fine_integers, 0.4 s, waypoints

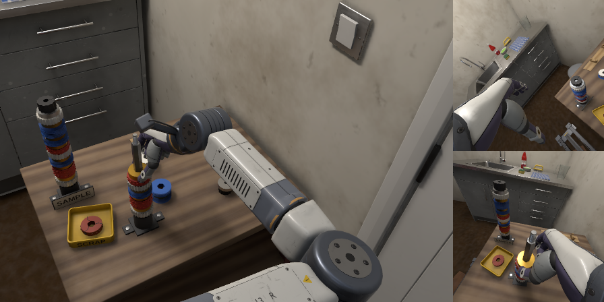R 553 -321 190, -6 45 -89, 99 12 0, 22, tips 15 21 124, 15 72 125, 6 45 63, -10 42 56, -22 41 51. L 625 -8 417, 0 0 -100, -100 0 0, 96, tips 15 12 123, 21 -106 124, 4 -106 125, -13 -107 122, -28 -104 102. Base. Camera -76 -297 828, 69 -23 -68, -25 -97 7
55259,-32095,19028,-18209,-20647,-4408,2249,1488,2105,12416,1482,7235,12543,646,4473,6297,-1005,4206,5608,-2180,4128,5082,62519,-777,41724,22219,-22199,-4,9600,1510,1198,12309,2107,-10567,12423,399,-10621,12529,-1252,-10689,12155,-2813,-10439,10221,0,0,0

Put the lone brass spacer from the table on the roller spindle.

55218,-32180,19123,-18206,-20651,-4403,2793,1499,1625,12415,1469,7703,12543,646,4423,6362,-1016,4227,5585,-2141,4129,5077,62485,-774,41745,22219,-22201,0,9600,1510,1198,12309,2107,-10567,12423,399,-10621,12529,-1252,-10689,12155,-2813,-10439,10221,-16,-6,-4
